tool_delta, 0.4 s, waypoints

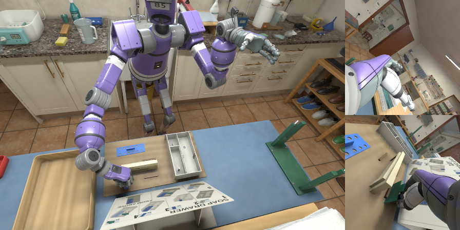R -155 817 254, 9 95 -30, 99 -5 12, 8, tips 15 30 124, 15 62 126, 6 43 74, -10 40 66. L 322 298 545, -20 -3 -98, -98 -2 20, 96, tips 15 12 123, 21 -106 124, 4 -106 125, -13 -107 122. Base. Camera 863, 6 77 64, 100 -7 0

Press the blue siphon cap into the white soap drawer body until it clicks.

R500500500500500500492t501509498i501489497m500500498r500500498 B500500500
